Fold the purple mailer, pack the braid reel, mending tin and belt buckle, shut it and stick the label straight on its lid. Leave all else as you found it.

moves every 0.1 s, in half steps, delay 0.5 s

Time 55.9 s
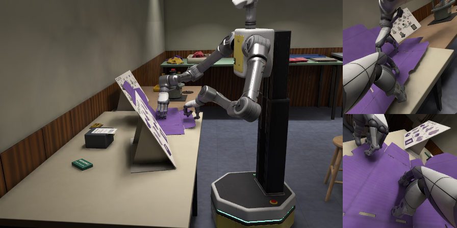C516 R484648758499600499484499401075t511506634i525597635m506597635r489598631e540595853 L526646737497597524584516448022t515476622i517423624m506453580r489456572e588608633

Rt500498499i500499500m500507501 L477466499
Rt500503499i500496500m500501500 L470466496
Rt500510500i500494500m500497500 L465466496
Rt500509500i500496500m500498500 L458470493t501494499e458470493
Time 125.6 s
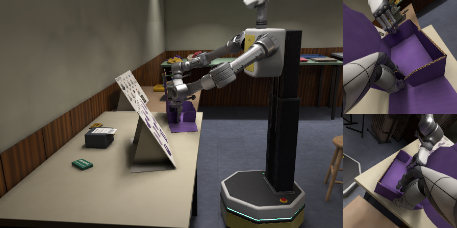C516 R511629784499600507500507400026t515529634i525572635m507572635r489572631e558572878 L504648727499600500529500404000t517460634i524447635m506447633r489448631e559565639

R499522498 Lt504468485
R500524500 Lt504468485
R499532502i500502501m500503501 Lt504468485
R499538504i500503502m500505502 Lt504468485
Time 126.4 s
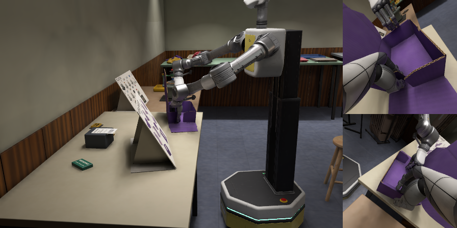C516 R512629787499600506499506400023t515529634i525569634m506568633r489572631e560573880 L504648727499600500529501404000t517460634i524447635m506447633r489448631e559566639

Ri501509503m500512508 Lt504468485
Ri501510503m500514508 Lt504468485
Ri501511503m500515509 Lt504468485
Ri501511503m501516509 Lt504468485
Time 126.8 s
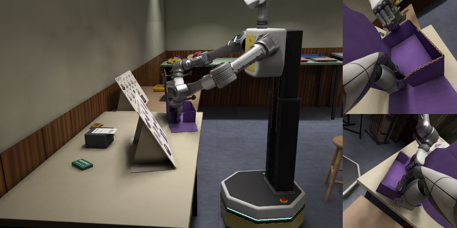C516 R512630787499600505499505400021t515529634i524567634m506566631r489572631e561573880 L504648727499600501529501404000t517460633i524447635m506447633r489448631e559566639

Ri502512503m501517509 Lt504468485
R499530511t500497500i500502499m500520509r500503500 Lt504468485
R499510511t499494500i500500498m500526509r500507500 Lt504468485
R499490511t498491500i499503498m500531509r500510500 Lt504468485
R495476510503504495500t498489500i500507499m500533507r500511500 Lt504468485
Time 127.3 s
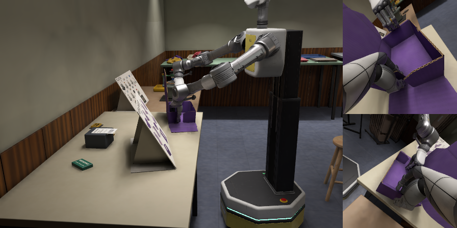C516 R512630787498600505499505400025t515529634i525576637m506566630r489572631e561574880 L504648727499600501529501404000t517460633i524447635m506447633r489448631e559566639

R493468510500510494500t498489500i500510500m500534502r500511500 Lt504468485
R492468515497520490500t499491500i500508500m500502497r500509500 Lt504468485
R491478519494528485500m500491497r500505500 Lt504468485
R486484525491534484500m500485498 Lt504468485
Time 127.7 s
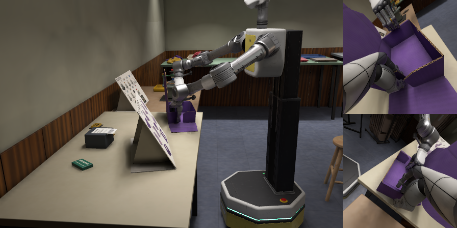C516 R512628789499600506499506400045t514523634i525580635m506588638r489580631e561572881 L504648727499600500529500404000t517460634i524447635m506447633r489448631e559565639

R486484529489536484500 Lt504468485
R484484530490536486500 Lt504468485
R484484530491536484500 Lt504468485
R483484528491534484500 Lt504468485
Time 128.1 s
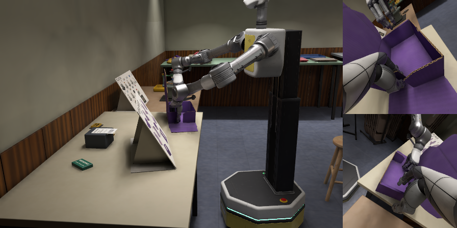C516 R510622792508600502484503401063t512513634i525589635m506596636r489590631e562569883 L504648727499600500529501404000t517460634i524447635m506447633r489448631e560565639

R481484527491534484500 Lt504468485
R478488523492534486500 Lt504468485
R475490522490536486500 Lt504468485
R473492516487534485500 Lt504468485
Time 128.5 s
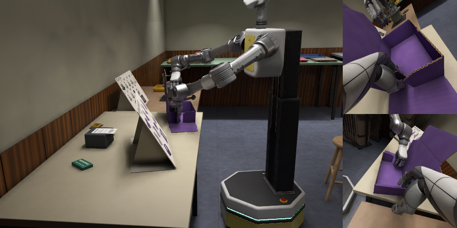C516 R508619797517598493462500407061t512512634i525589635m506590636r489590631e567568888 L504648727499600500529500404000t517460634i524447635m506447633r489448631e560565639

R472496512485532486500 Lt504468485
R469500507481530487500 Lt504468485
R470504503478530488500 Lt504468485
R465506502477530486500 Lt504468485
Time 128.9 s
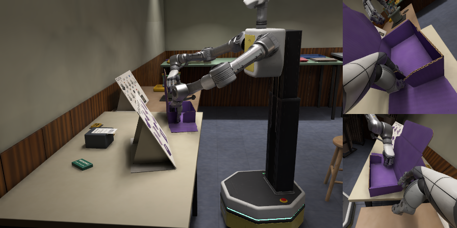C516 R503616802525595480438499422061t512512634i525589635m506590636r489590631e570567891 L504648727499600500529500404000t517460634i524447635m506447633r489448631e560565639

R462506499477530486500 Lt504468485
R462508497478530488500 Lt504468485
R461508495478530488500 Lt504468485
R459508495478530488500e499522488 Lt504468485
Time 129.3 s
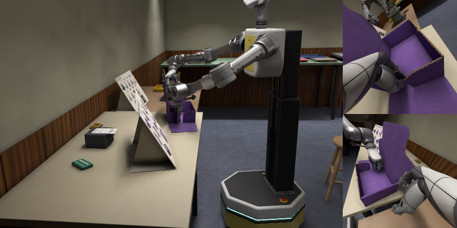C516 R497616803527588461422496437061t512512634i525589635m507590636r489590631e572569892 L504648727499600500529500404000t517460634i524447635m506447633r489448631e560565639

R459508495478530488500 Lt504468485
R463510494480530487500 Lt504468485
R462510492481528487500i500502500 Lt504468485
R455506490487522491500i500503500 Lt504468485
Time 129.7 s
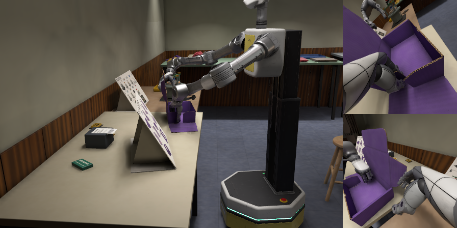C516 R490616802526579444412496453061t512512634i525589635m506589636r489590631e573574890 L504648727499600500529500404000t517460634i524447635m506447633r489448631e560565639

R449504488494514495500i500504500 Lt504468485
R441502484507502502500i500501500 Lt504468485
R443500483516496504500 Lt504468485
R463498488i500499500 Lt504468485
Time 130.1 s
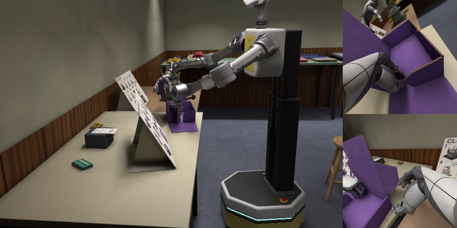C516 R482618801520567428404499472060t512512634i525587635m506590636r489590631e573579887 L504648727499600500529501404000t517460634i524447635m506447633r489448631e560565639

Lt504468485
Lt504468485
Lt504468485
R502500491 Lt504468485
